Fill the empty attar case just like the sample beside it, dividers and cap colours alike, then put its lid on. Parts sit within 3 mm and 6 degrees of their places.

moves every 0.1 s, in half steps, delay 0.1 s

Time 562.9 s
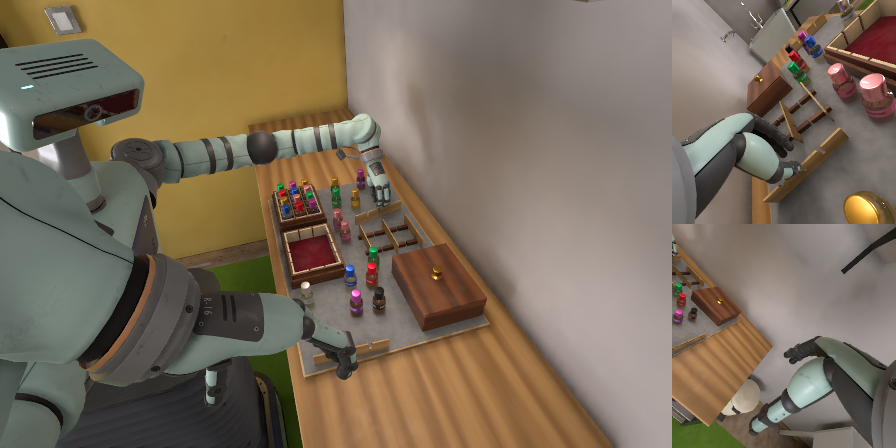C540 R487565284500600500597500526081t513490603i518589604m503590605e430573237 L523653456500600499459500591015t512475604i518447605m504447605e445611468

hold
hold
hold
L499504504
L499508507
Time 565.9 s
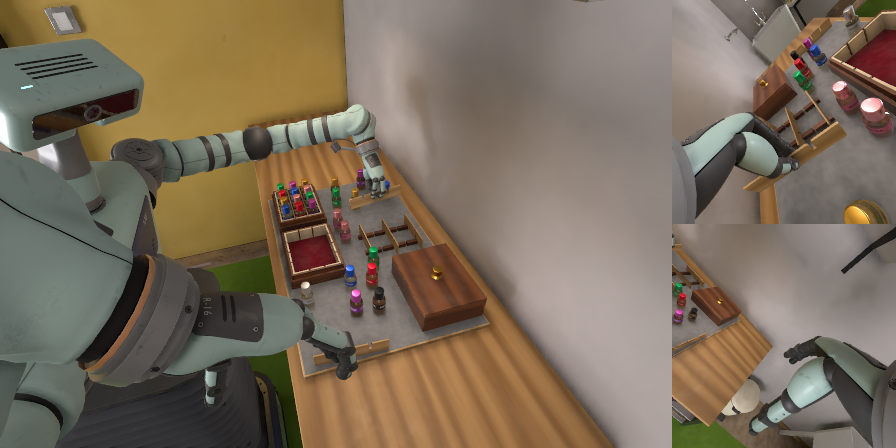C540 R487565284500600500597500526081t513490603i518589604m503590605e430573237 L520643454500600501453499588001t512470605i518458605m503455605e441610473

L460472469499464502500
L456480465497464500500
L454486464498464499500
L456492463498464499500
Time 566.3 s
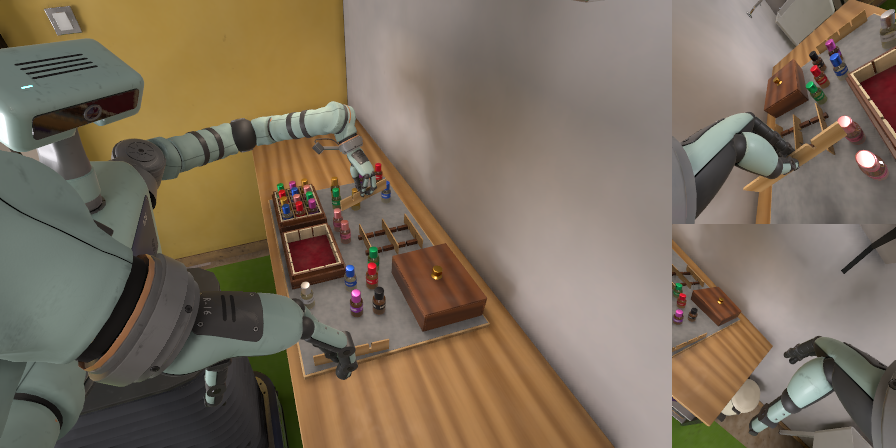C540 R487565284500600500597500526081t513490603i518589604m503590605e430573237 L511637447500600501431499572001t512470605i518458605m503455605e430608483

L456496463497464500500
L453500463499464502500
L453504463499464502500
L456506463499464502500
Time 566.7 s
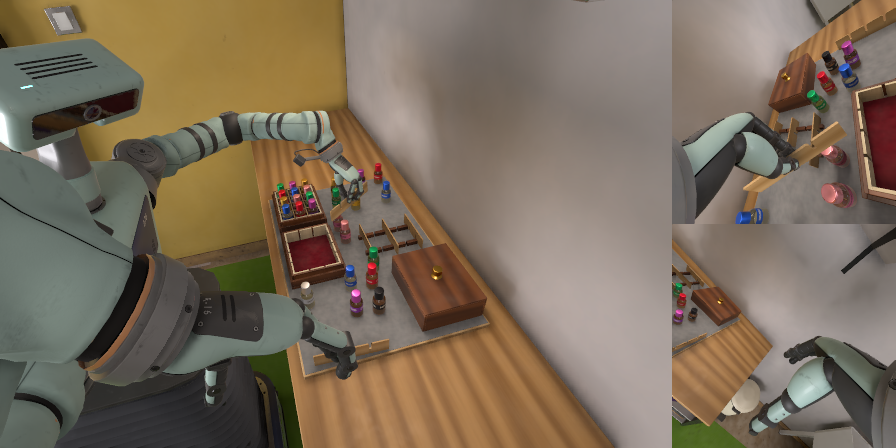C540 R487565284500600500597500526081t513490603i518589604m503590605e430573237 L502636439500600501414500550001t512470605i518458605m503455605e421604489

L456506463499464502500
L456506463500464500500
L454506464498464499500
L453506463497464500500
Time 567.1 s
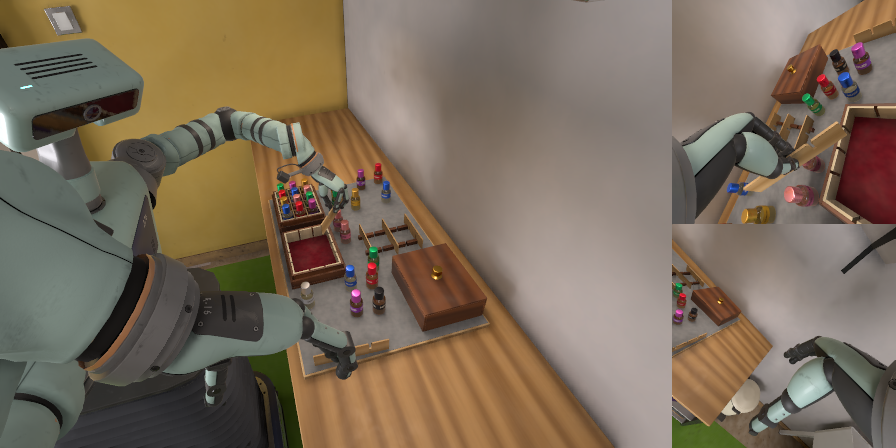C540 R487565284500600500597500526081t513490603i518589604m503590605e430573237 L492637431500600501403500525001t512470605i518458605m503455605e419602491

L454506461499464502500
L456506463499464502500
L456508463499464502500
L456512463499464502500
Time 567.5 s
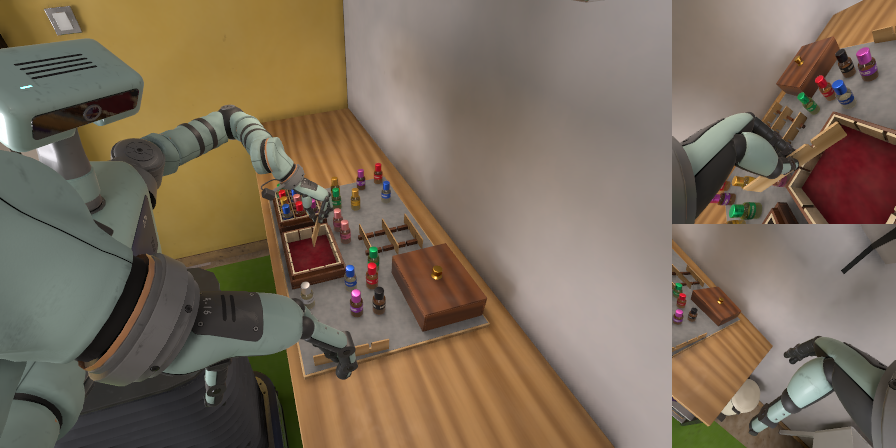C540 R487565284500600500597500526081t513490603i518589604m503590605e430573237 L482639423500600500400500498001t512470605i518458605m503455605e423600489

L456516463500464500500
L462522468500468500500
L470534477500476500500
L480532486500484500500
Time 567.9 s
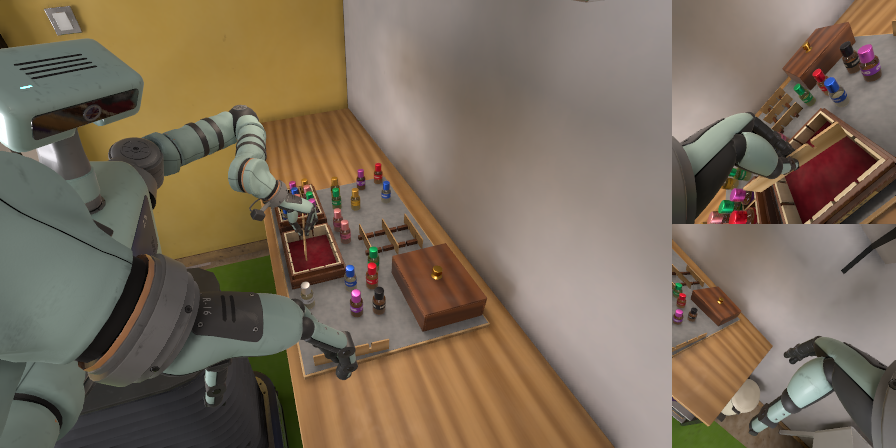C540 R487565284500600500597500526081t513490603i518589604m503590605e430573237 L474643415500600500404500474001t512470605i518458605m503455605e432598483

L491518495
hold
hold
hold
hold
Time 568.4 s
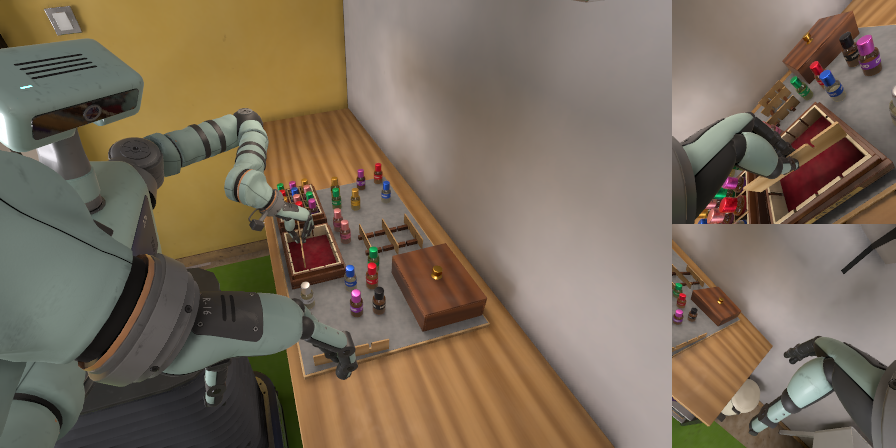C540 R487565284500600500597500526081t513490603i518589604m503590605e430573237 L472646414500600500405500469001t512470605i518458605m503455605e435600480

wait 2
L502506504499490502500
L505510504497482500500
L503510503
L499508502
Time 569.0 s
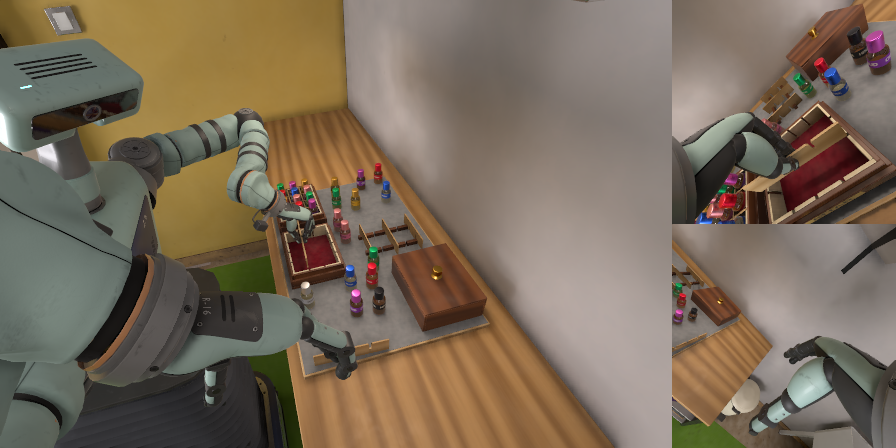C540 R487565284500600500597500526081t513490603i518589604m503590605e430573237 L473647415500600499407500462001t512470605i518458605m503455605e436600479

L497506500
L498508499503500500500
L498512499504500501500
L498512499504500501500
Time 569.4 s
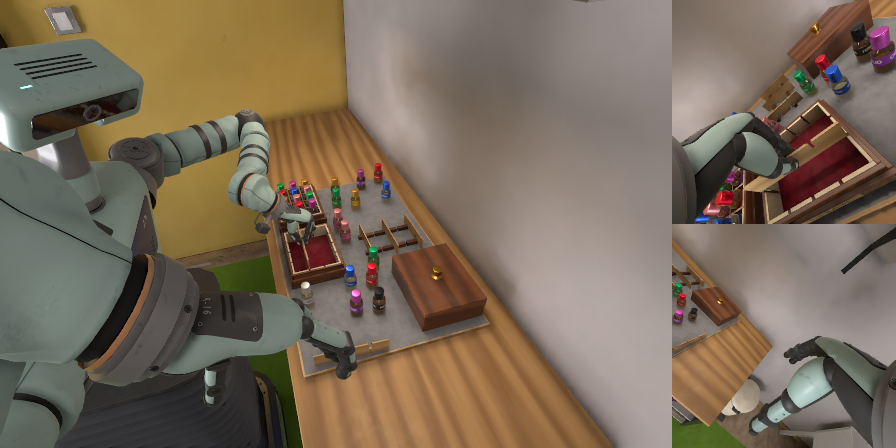C540 R487565284500600500597500526081t513490603i518589604m503590605e430573237 L473649415500600500408500461001t512470605i518458605m503455605e437600479

L500508497
L498504496
L498506499496500499500
L497508503491500498500
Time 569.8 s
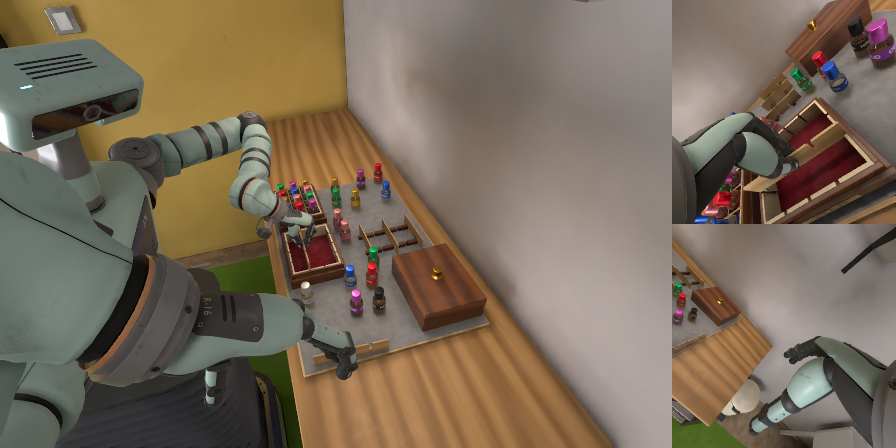C540 R487565284500600500597500526081t513490603i518589604m503590605e430573237 L473650414500600502408500461001t512470605i518458605m503455605e438601478

L497508503491500498500
L497508503494500498500
hold
hold
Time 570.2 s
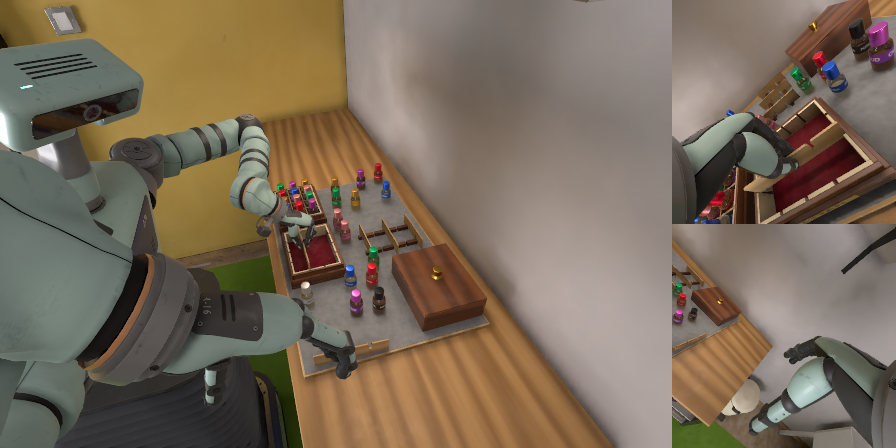C540 R487565284500600500597500526081t513490603i518589604m503590605e430573237 L473652414501600496408499461000t512470605i518458605m503455605e435604480

L497502500498500499500
hold
hold
L500510500502498501500t502494499i500499500
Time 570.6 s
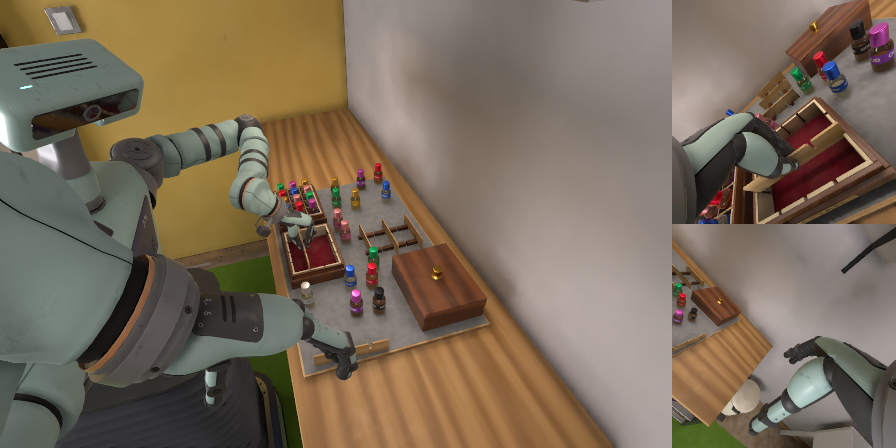C540 R487565284500600500597500526081t513490603i518589604m503590605e430573237 L473652414502600495408500461001t512470605i518458605m503455605e434604480

L498522499t503489497i500501499m500502500
L497526500503500500500t503486495i500503498m500503499
L497526500i500503498
L498522499500500500500i499503498
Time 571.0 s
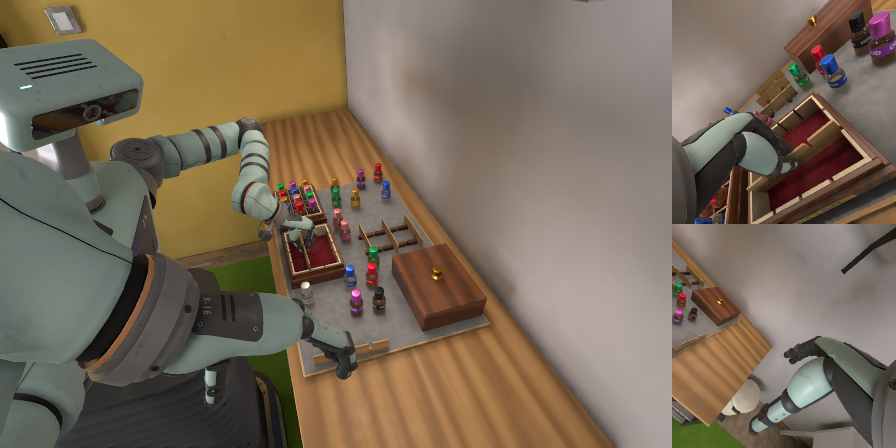C540 R487565284500600500597500526081t513490603i518589604m503590605e430573237 L473655415501600497408500461000t512468605i518458605m503455606e434606480

L500516500t503488496i499503498
Li499503498
hold
hold
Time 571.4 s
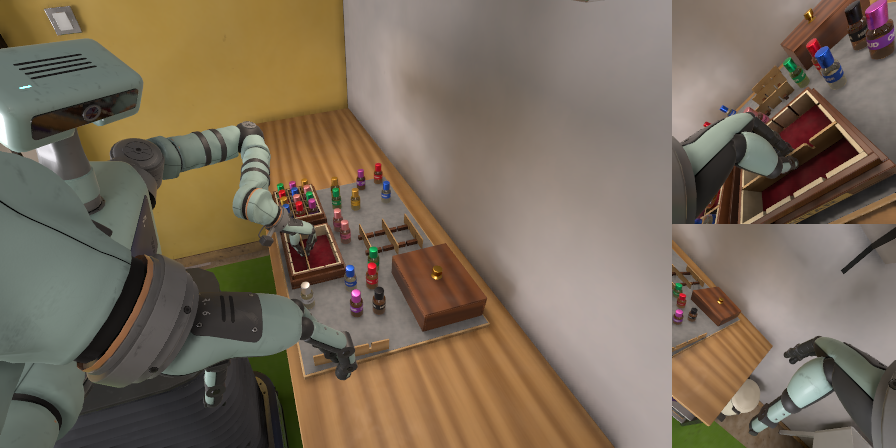C540 R487565284500600500597500526081t513490603i518589604m503590605e430573237 L473658414501600497408500461000t512468604i517458605m503456605e434609479

Lt502491497i500502499m500502499
Lt501497499i500501500m500501500
Lt500501500i500499500m500499500
Lt500501500i500498501m500498500
Lt500501500i500498501m500498500
Lt500502500i500496501m500497500
Lt501505500i499492500m500494500
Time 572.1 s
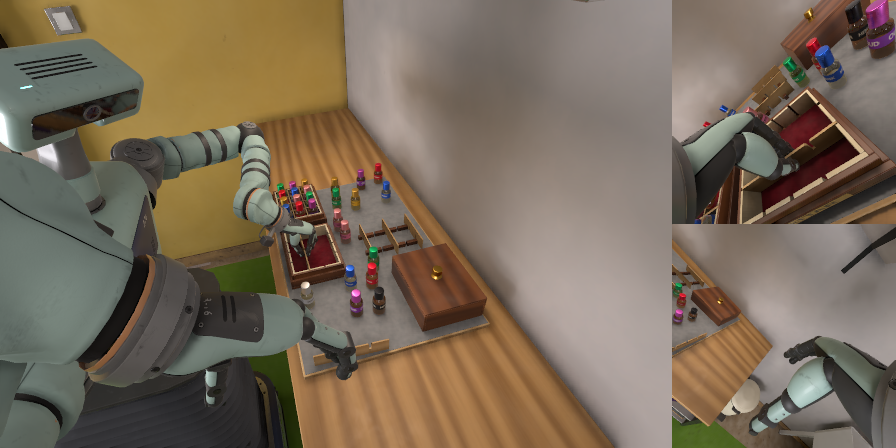C540 R487565284500600500597500526081t513490603i518589604m503590605e430573237 L473658414501600497408499461003t511471605i517457606m503454605e434609479

L497502500t501506500i500488501m500494500
Lt501503500i500492500
Lt501500500
Li501500499
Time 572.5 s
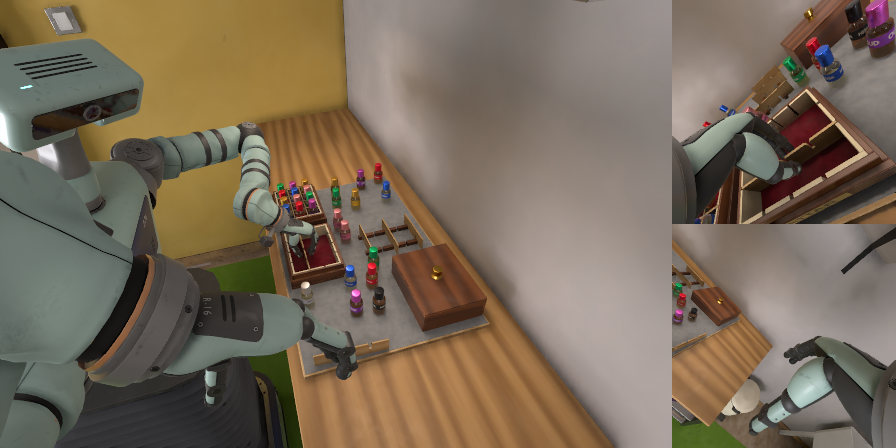C540 R487565284500600500597500526081t513490603i518589604m503590605e430573237 L473659415501600497408499461016t512476605i517447606m503448605e434609479

hold
L499498502
L498478499
L500458494500502500500
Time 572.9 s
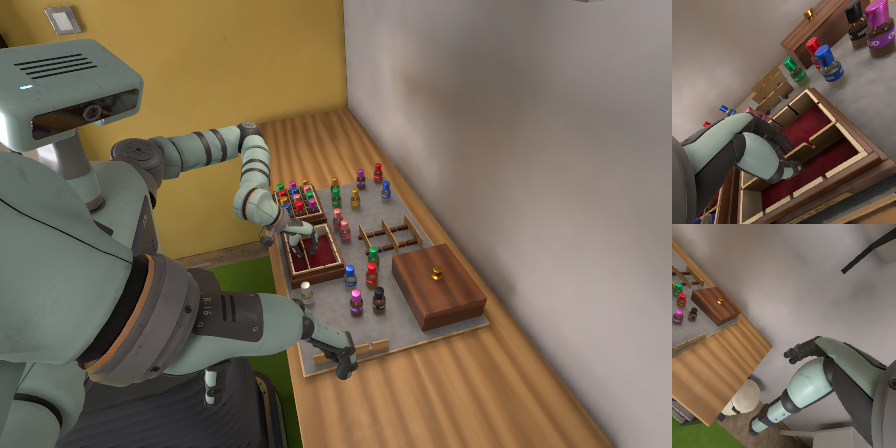C540 R487565284500600500597500526081t513490603i518589604m503590605e430573237 L473658415501600497408499461015t513475605i518447605m503447605e434609480

L505460478500512500500
L512472463500522500500
L516484453500530500500
L517490452501536498500
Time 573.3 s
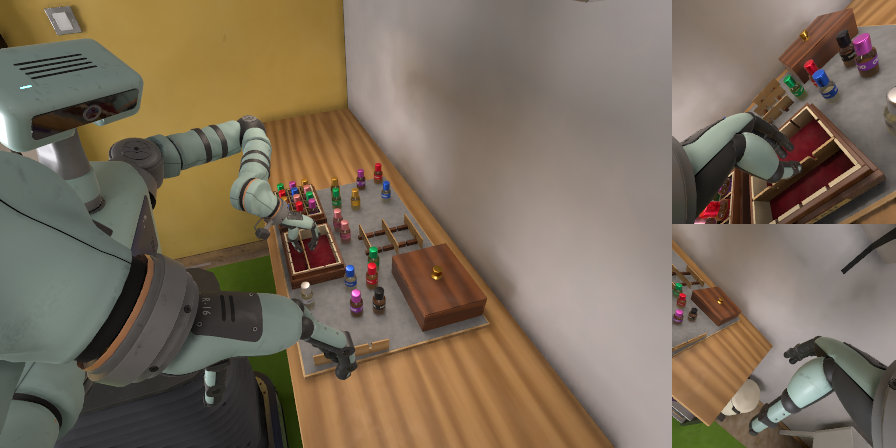C540 R487565284500600500597500526081t513490603i518589604m503590605e430573237 L475650410501600497405499469015t513475605i518447605m503447605e437604478

L517492452501538498500
L514494452500538500500
L514498452498538499500
L517498452498538499500
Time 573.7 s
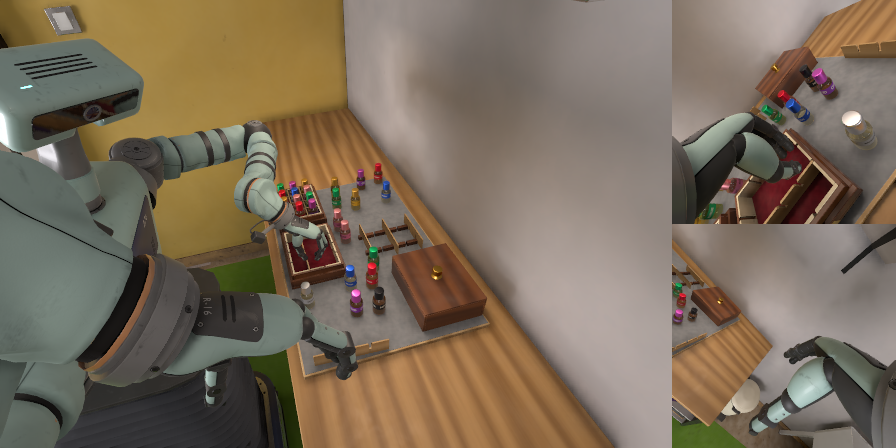C540 R487565284500600500597500526081t513490603i518589604m503590605e430573237 L479648399499600498400499496015t513475605i518447605m503447605e441606473

L516498450500538500500
L516500450500538497500
L517500452500538497500e512522476
L517500452500538500500
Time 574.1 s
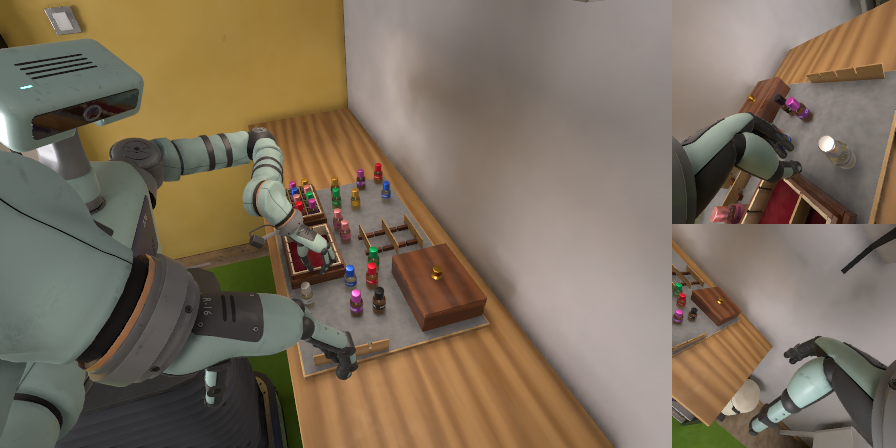C540 R487565284500600500597500526081t513490603i518589604m503590605e430573237 L483648388500600498403500525015t513475605i518447605m503447605e445609468

L516502450500538500500
L514502452500538497500
L514502452498538499500
L517502452500538500500
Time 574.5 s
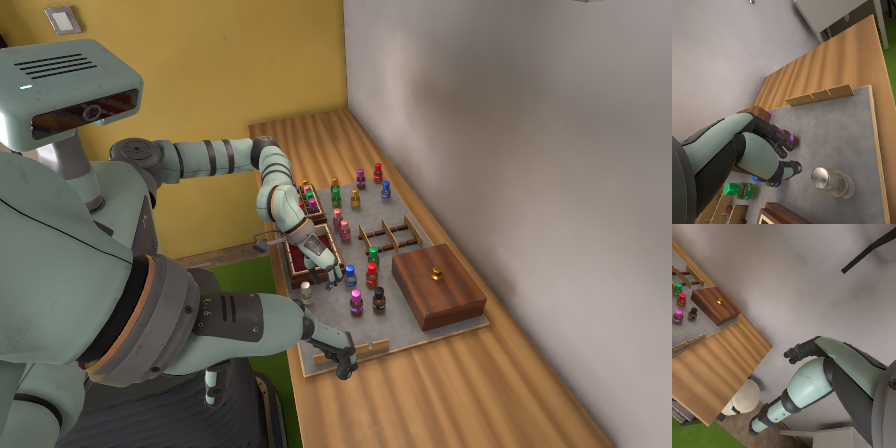C540 R487565284500600500597500526081t513490603i518589604m503590605e430573237 L487648377499600499415500552015t513475605i518447605m503447605e448612462

L517502452501538498500
L517502452500538497500
L516502453498538499500
L514504452498538499500
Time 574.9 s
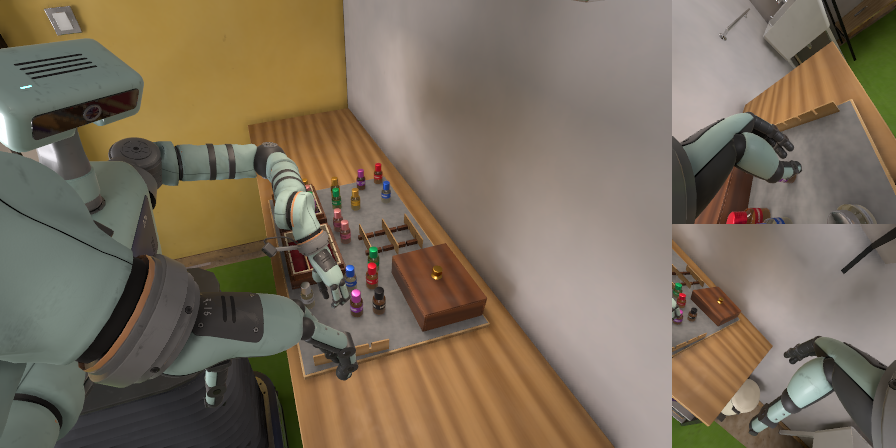C540 R487565284500600500597500526081t513490603i518589604m503590605e430573237 L491648366499600500433500574015t513475605i518447605m503447605e452613453

L514506452501538498500
L516508453501538498500
L516510453498538499500
L516512453500536497500
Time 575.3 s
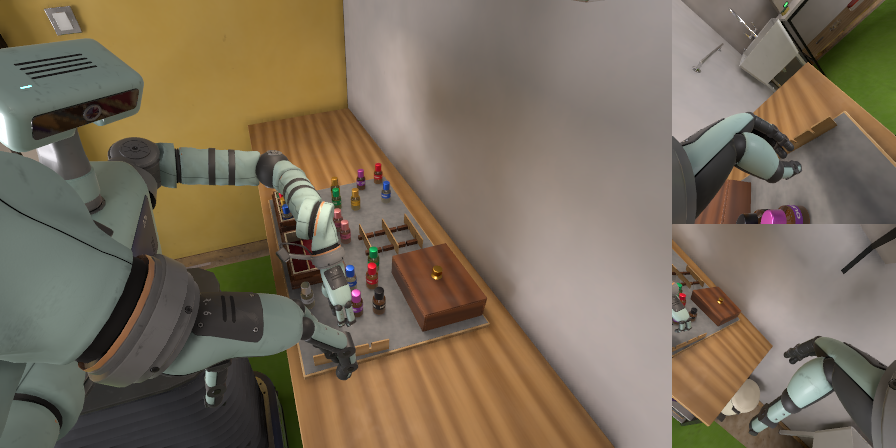C540 R487565284500600500597500526081t513490603i518589604m503590605e430573237 L495649355499600500458499591015t513475605i518447605m503447605e456614443

L512520458501528498500
L510526467501520498500
L505518481498510499500
L500508494
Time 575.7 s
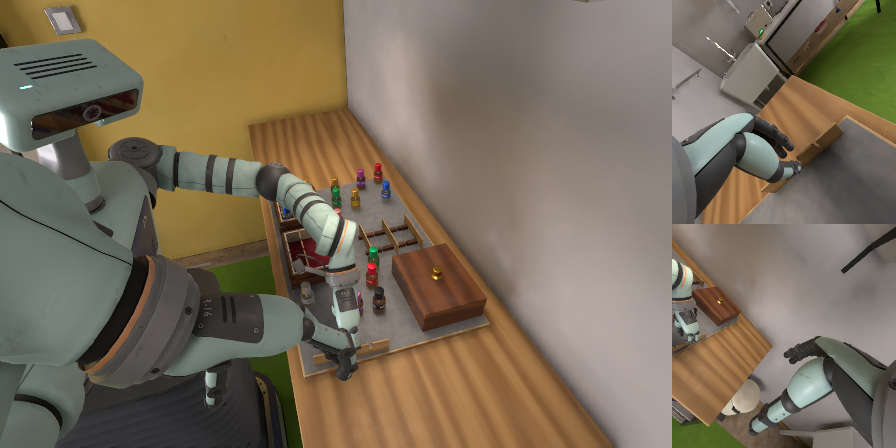C540 R487566284500600500597500526081t513490603i518589604m503590605e430573237 L498653346499600501479499598015t513475605i518447605m503447605e458616431

hold
hold
L499500502
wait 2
L499512502
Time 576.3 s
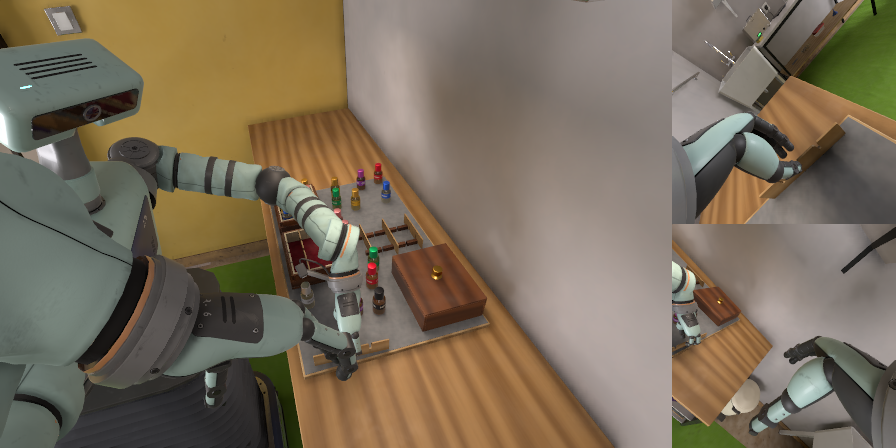C540 R487565284500600500597500526081t513490603i518589604m503590605e430573237 L499654345500600500480500598015t513475605i518447605m503447605e458616430

L500522503
L499526502500502500500
L496526502
L496516502
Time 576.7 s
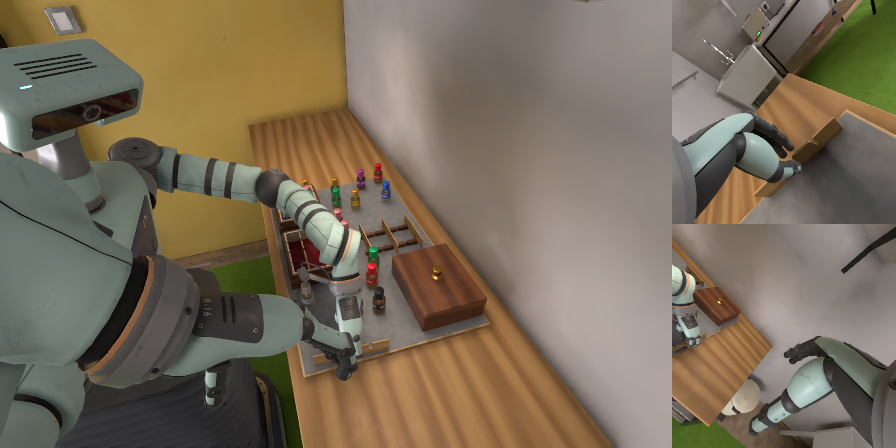C540 R487565284500600500597500526081t513490603i518589604m503590605e430573237 L499658345500600500480500598015t513475605i518447605m503447605e457619429

L499506502
hold
hold
Lt500496500i500503500m500503500
Lt500494500i500505500m500505500
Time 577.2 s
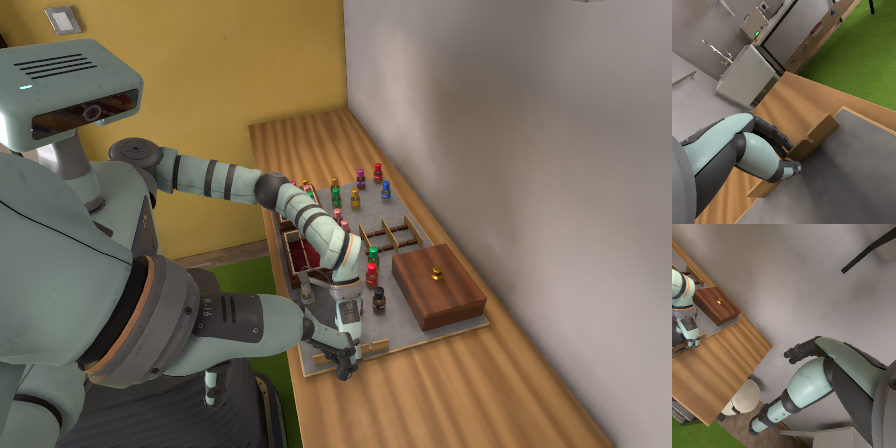C540 R487565284500600500597500526081t513490603i518589604m503590605e430573237 L499660345500600500480500598015t513475605i518447605m503447605e457620429

Lt500494500i500505500m500506500
Lt500494500i500506500m500506500
Lt500494500i500506500m500506500
Lt500494500i500506500m500505500
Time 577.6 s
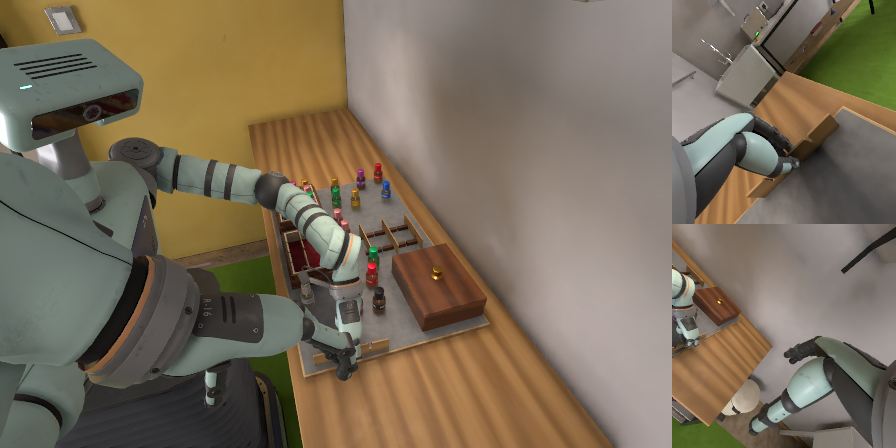C540 R487565284500600500597500526081t513490603i518589604m503590605e430573237 L499660345500600500480500598003t513469605i518453606m503453606e457620429

L499496502t500498499i500501499m500501499
L497476503i500500498
L496450505i500500499
L494434513500498500500
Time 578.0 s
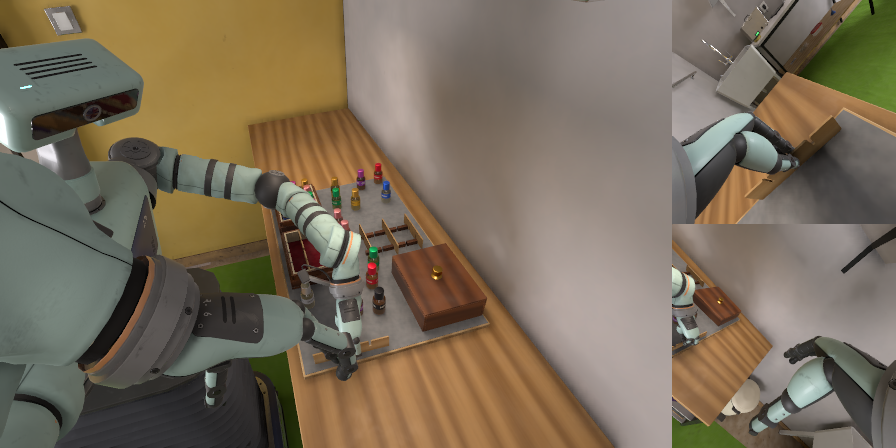C540 R487566284500600500597500526081t513490603i518589604m503590605e430573237 L499657346500600500480500598001t513468605i518455606m503455606e457618430

L492432525500492500500
L489444535500480500500
L488458542500468500500
L487470547500464500500
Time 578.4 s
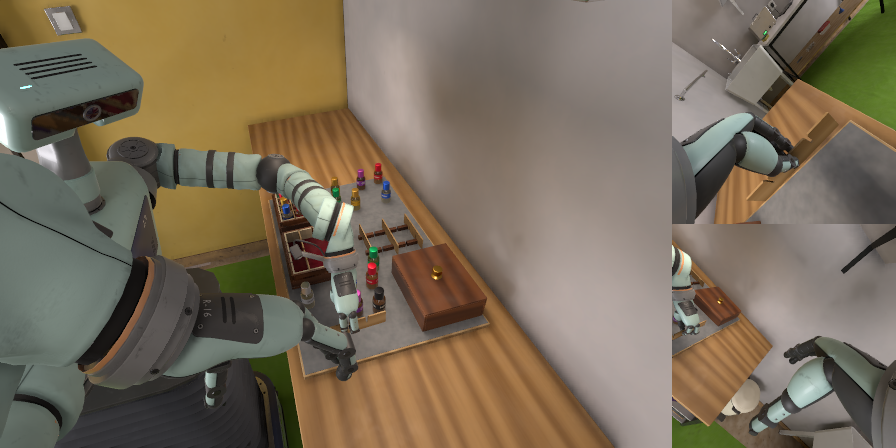C540 R487565284500600500597500526081t513490603i518589604m503590605e430573237 L498643350500600500473500596001t513468605i518454606m503455605e459610436

L487478549500462500500
L485484552500462500500
L485488555500462500500
L485492555502462501500
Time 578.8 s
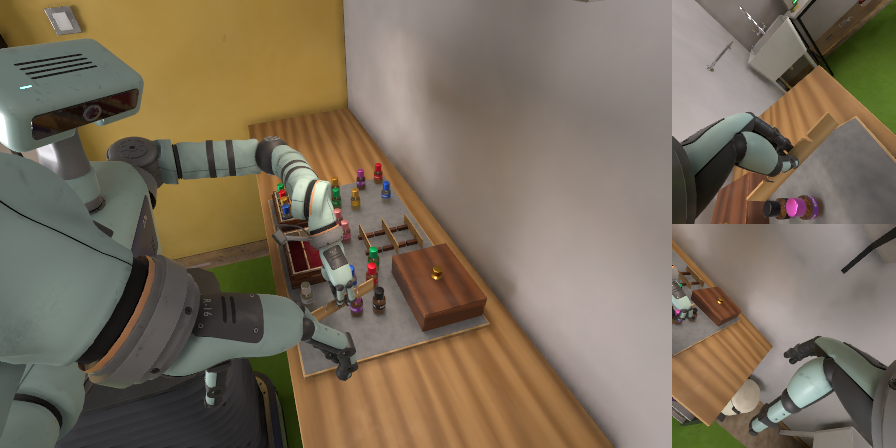C540 R487565284500600500597500526081t513490603i518589604m503590605e430573237 L495638361501600500447500585001t513468605i518454606m503455605e456605449

L485496555500462503500e482490543
L485500555500462500500
L485502555500462500500
L486504554500464500500
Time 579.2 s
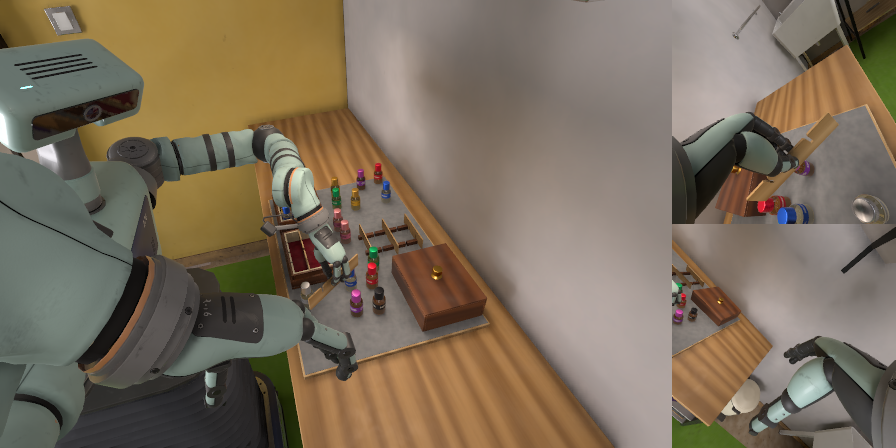C540 R487566284500600500597500526081t513490603i518589604m503590605e430573237 L492636373500600500424500566001t513468605i518454606m503455605e452602459

L486504554502464501500
L485506555502462501500
L483506554500462500500
L483506554500462500500
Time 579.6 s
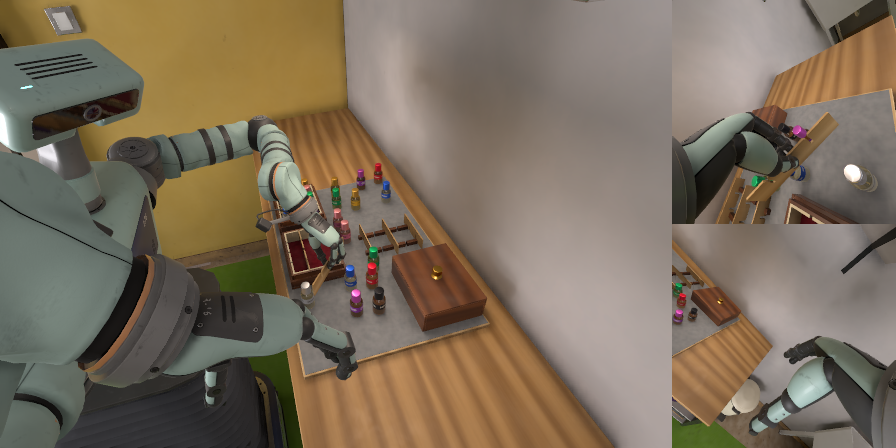C540 R487565284500600500597500526081t513490603i518589604m503590605e430573237 L489637385500600500409500542001t513468605i518454606m503455605e448599467

L485508555502462501500
L486510554502462501500
L486510554500462500500
L485510555500462500500
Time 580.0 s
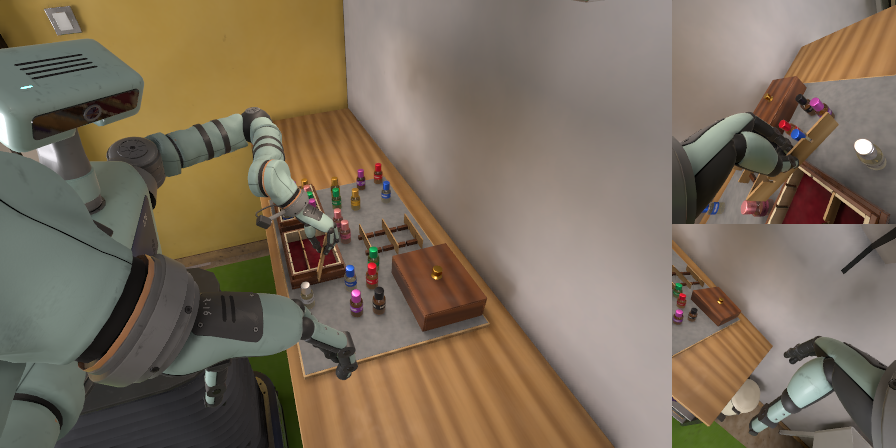C540 R487565284500600500597500526081t513490603i518589604m503590605e430573237 L486639397500600500401500514001t513468605i518454606m503455605e443596473

L483512554502462501500
L485516552502462501500
L486518551500464500500
L487526547500470500500
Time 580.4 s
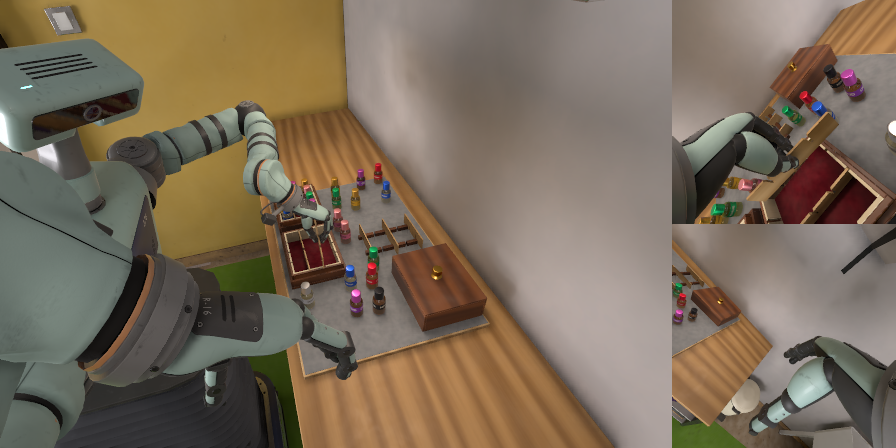C540 R487565284500600500597500526081t513490603i518589604m503590605e430573237 L483641409500600500401500485001t513468605i518454606m503455605e439593477

L489530538502480501500
L493520520503490500500
L498508506
L497502500500500500500
